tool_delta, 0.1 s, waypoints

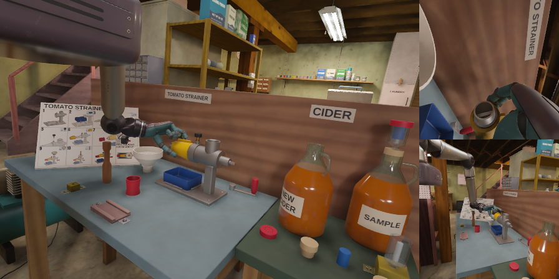R -89 210 790, 78 60 -14, 50 -48 72, 49, tips 15 13 125, 24 76 126, 7 78 125, -10 42 56, -22 42 51. Camera 1110, 2 21 98, 100 -9 0

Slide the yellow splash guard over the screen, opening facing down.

R500500500500500500504t500498500i500503500m500503500r500500500l500500500
